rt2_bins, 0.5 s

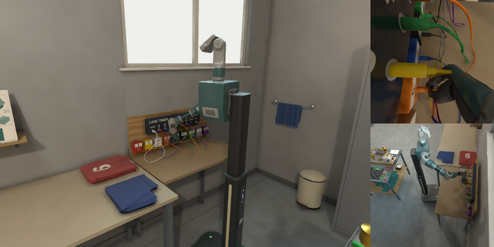R 631 -227 877, 58 16 -80, -47 -73 -49, 0, tips 9 37 124, 25 53 127, 7 51 127, -10 41 61, -21 40 55. Base. Camera -601 1145 1556, 59 -76 -26, -79 -61 0

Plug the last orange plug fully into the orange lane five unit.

0 129 128 128 128 128 128 255 129 132 125 127 125 126 128 126 127 128 128 127 128 129 127 128 128 128
